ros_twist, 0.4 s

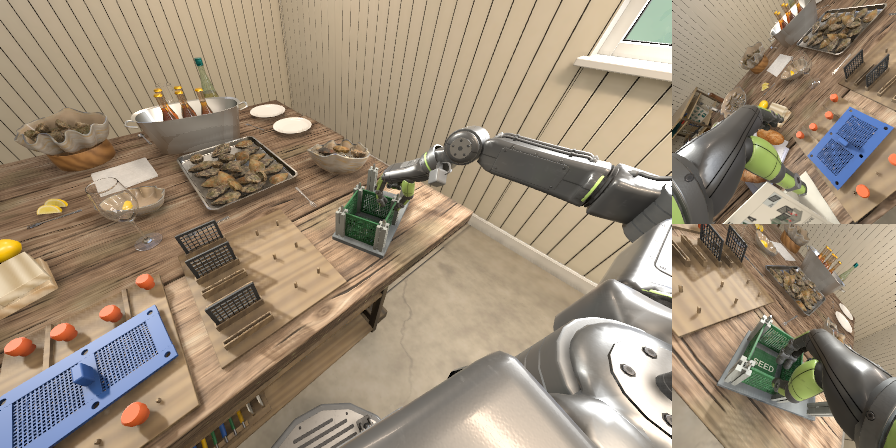R 471 -365 138, 5 5 -100, 84 54 7, 21, tips 15 28 124, 23 65 125, 7 65 125, -10 42 60, -21 39 55. L 353 412 324, 1 -1 -100, -100 0 -1, 96, tips 15 12 123, 21 -106 124, 4 -106 125, -13 -107 122, -28 -104 102. Base. Camera 94 -34 546, 64 -30 -71, -42 -91 0

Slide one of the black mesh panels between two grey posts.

right_twist: {linear: {x: -0.024, y: 0.149, z: 0.072}, angular: {x: -0.02, y: 0.00, z: -0.12}}
right_gripper: {position: 0.021}
right_thumb: {thumb_x: 0.000, thumb_y: 0.000, thumb_z: 0.000}
right_index: {index_x: 0.000, index_y: 0.000, index_z: 0.000}
right_middle: {middle_x: 0.000, middle_y: 0.000, middle_z: 0.000}
right_ring: {ring_x: 0.000, ring_y: -0.002, ring_z: 0.005}
right_little: {little_x: 0.000, little_y: 0.002, little_z: 0.010}
left_twist: {linear: {x: -0.001, y: 0.000, z: 0.000}, angular: {x: 0.00, y: 0.00, z: 0.00}}
left_gripper: {position: 0.096}
left_thumb: {thumb_x: 0.000, thumb_y: 0.000, thumb_z: 0.000}
left_index: {index_x: 0.000, index_y: 0.000, index_z: 0.000}
left_middle: {middle_x: 0.000, middle_y: 0.000, middle_z: 0.000}
left_ring: {ring_x: 0.000, ring_y: 0.000, ring_z: 0.000}
left_little: {little_x: 0.000, little_y: 0.000, little_z: 0.000}
cmd_vel: {linear: {x: 0.000, y: 0.000}, angular: {z: 0.000}}
